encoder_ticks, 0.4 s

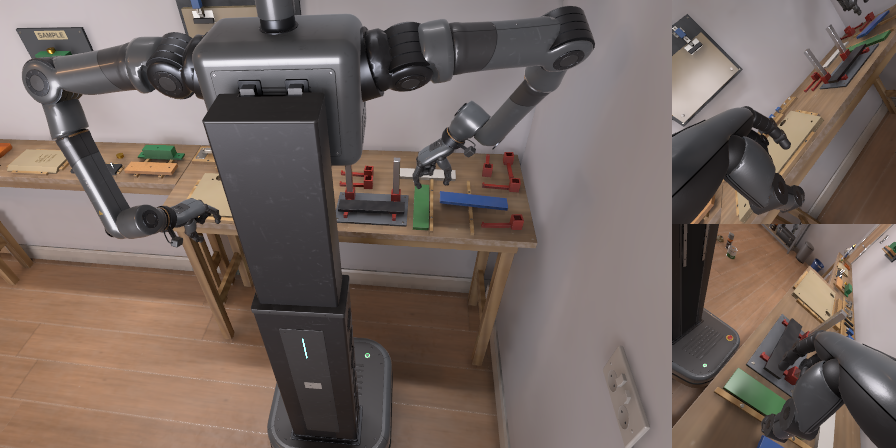R joints 37 93 -97 107 -40 25 64, 317 -312 946, 2 -11 -99, 6 99 -11, 40, tips 16 8 123, 27 84 125, 6 44 75, -13 40 67. L joints 13 89 -123 109 -99 -69 149, 103 304 943, 30 -8 -95, -86 41 -30, 32, tips 17 -13 123, 26 -79 125, 6 -44 75, -13 -40 67. Torso joints 872. Base. Camera -735 -212 1772, 72 13 -68, 11 -99 -7
2471,3104,949,3264,1592,2337,2771,40,16,8,123,27,84,125,6,44,75,-13,40,67,2201,3064,653,3294,925,1258,3746,32,17,-13,123,26,-79,125,6,-44,75,-13,-40,67,872,0,0,2048

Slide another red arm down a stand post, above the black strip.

2536,3050,928,3093,1456,2598,2642,40,16,8,123,27,84,125,6,44,75,-13,40,66,2202,3064,653,3294,925,1259,3746,32,17,-13,124,27,-80,125,6,-44,75,-13,-40,66,872,0,0,2048
